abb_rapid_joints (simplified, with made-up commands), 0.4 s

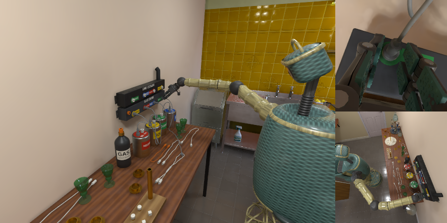R joints 110 54 67 62 -80 -43 5, 1039 -598 323, 73 4 -69, -5 100 1, 30. Torso joints 683. Base. Camera 256 916 804, 42 -84 -35, -89 -45 1
MoveAbsJ [110.4,53.6,66.8,62.0,-79.6,-43.2,4.8], v10, fine, tool0;
g_MoveTo 30.5;
Set_torso [683.4];
Set_base [0.0,0.0,0.0];

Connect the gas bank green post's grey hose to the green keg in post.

MoveAbsJ [112.9,56.9,67.3,67.7,-82.8,-45.4,7.6], v100, fine, tool0;
Set_torso [684.9];
